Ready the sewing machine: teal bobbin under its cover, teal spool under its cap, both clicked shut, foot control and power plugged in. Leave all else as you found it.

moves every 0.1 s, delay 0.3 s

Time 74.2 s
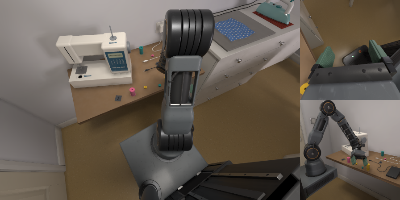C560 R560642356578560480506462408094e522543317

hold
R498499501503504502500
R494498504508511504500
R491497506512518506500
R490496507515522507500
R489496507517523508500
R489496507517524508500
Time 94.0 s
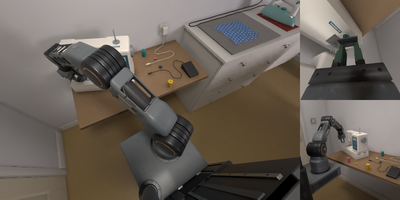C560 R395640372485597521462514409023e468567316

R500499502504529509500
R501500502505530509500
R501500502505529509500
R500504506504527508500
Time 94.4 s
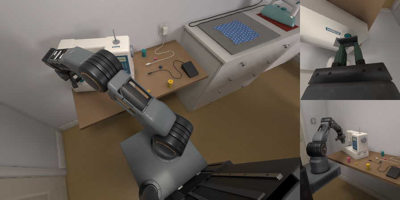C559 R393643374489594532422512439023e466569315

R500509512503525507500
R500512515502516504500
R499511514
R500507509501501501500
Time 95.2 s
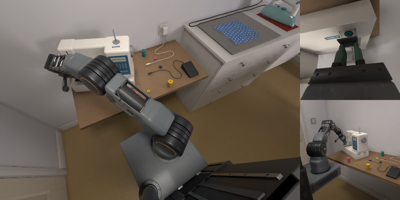C560 R393648381496589545400500491023e463575316

hold
hold
R500506504
R499512507
R499514507
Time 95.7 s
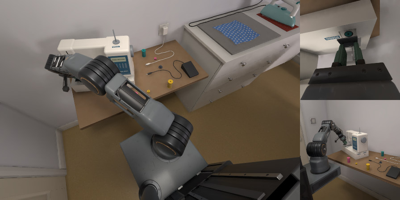C560 R393648381496589545400500491023e463576316

R500512504
R500509501
R500507500
R499505501
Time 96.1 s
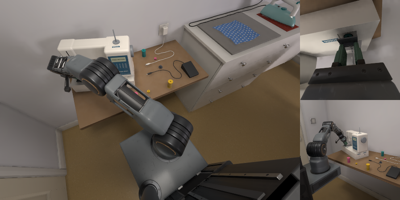C560 R393652383496589545400500491023e462579317

R499503502
R499503500
R500502500
R500503500
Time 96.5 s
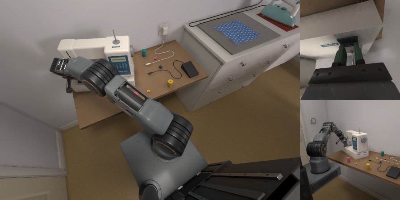C560 R392655384496589545400500491023e461581318

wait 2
R500506500
R500510501
R500513502
R500516502
hold
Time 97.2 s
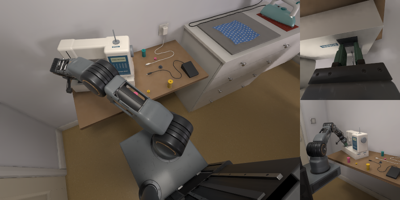C559 R392655384496589546400500491023e461581318

hold
R500508501
R500501500500501500515
R500499500
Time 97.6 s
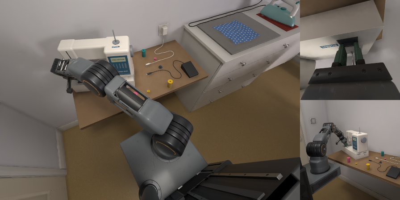C559 R392656385495589546400499491023e460582319

R500499500500500500500
hold
hold
hold
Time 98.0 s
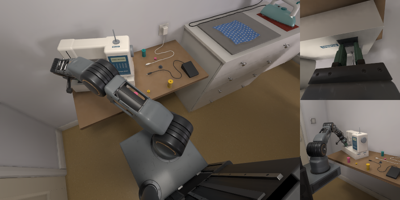C560 R392655384495589545400499491024e461581318

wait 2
R502490491500499499500
R505479483500498499500
R512468481500493497500
R518465485499487495500
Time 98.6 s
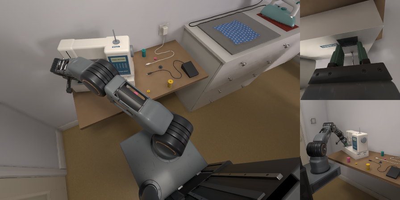C560 R392655384495589546400499491038e461581318

R521464489499484494500
R522465492499483493500
R523466494499482492500
R523467495499482493500
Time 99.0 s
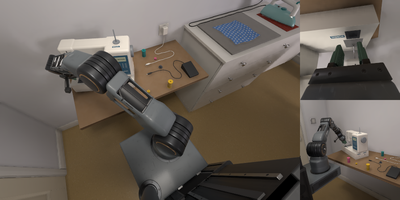C560 R397644377494589545402503481038e467568313

R524467496499483493500
R524466496499482493500
R527466497499482493500
R531465499499482493500
